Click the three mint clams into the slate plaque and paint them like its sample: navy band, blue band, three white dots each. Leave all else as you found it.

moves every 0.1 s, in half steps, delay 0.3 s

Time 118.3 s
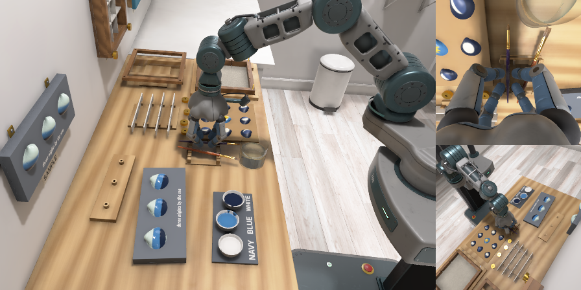C540 R505658444500600500430500429027t500477657i523500657m500523657r477500657e567556438

R500500500t500504500i496500500m500496500r504500500
hold
Rt500504500i496500500m500496500
Rt500504500i496500500m500496500r504500500
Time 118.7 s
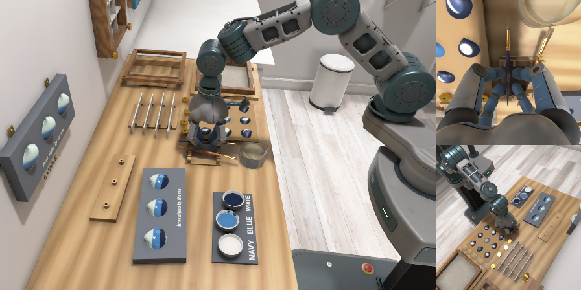C540 R505659444500600500430500429027t500477657i523500657m500523657r477500657e567557438

Rt500504500i496500500m500496500r504500500
Rt500504500i496500500m500496500
Rt500499500i501500500m500495500r504500500
Rt500501499i497500499m500498499r502500499
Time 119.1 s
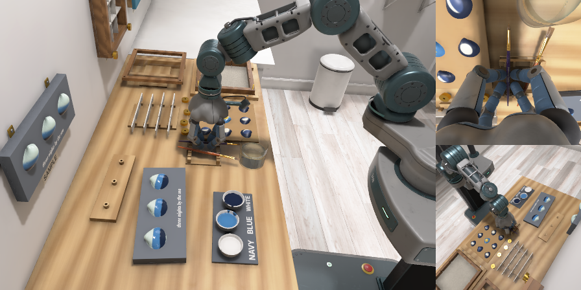C540 R505659444500600500430500429018t500482657i518500657m500519657r481500657e567557438

Rt500505497i492500496m500494496r506500496
Rm500494496r506500496
hold
hold
